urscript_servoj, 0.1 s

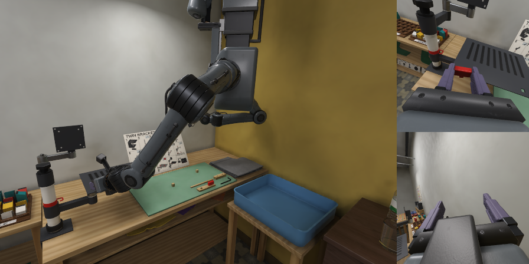R joints -44 20 -10 138 19 20 3, 376 -237 1211, 92 8 39, 6 -100 6, 94. L joints 38 82 -92 94 24 14 -109, 485 442 986, 79 -43 -42, -48 -88 0, 39. Torso joints 643. Base. Camera -27 1059 1394, 19 -95 -26, -98 -20 2
servoj([-0.7599, 0.3454, -0.1774, 2.4053, 0.3280, 0.3431, 0.0519]) # right
rq_move(0) # right
servoj([0.6636, 1.4283, -1.6104, 1.6428, 0.4250, 0.2531, -1.8956]) # left
rq_move(150) # left
set_torso([0.643])
set_base([0.000, 0.000, 0.0000])

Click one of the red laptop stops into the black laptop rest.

servoj([-0.7600, 0.3455, -0.1771, 2.4064, 0.3279, 0.3426, 0.0522]) # right
servoj([0.7116, 1.3613, -1.6403, 1.5425, 0.4321, 0.4198, -1.9189]) # left
rq_move(254) # left
set_base([0.000, 0.000, 0.0003])
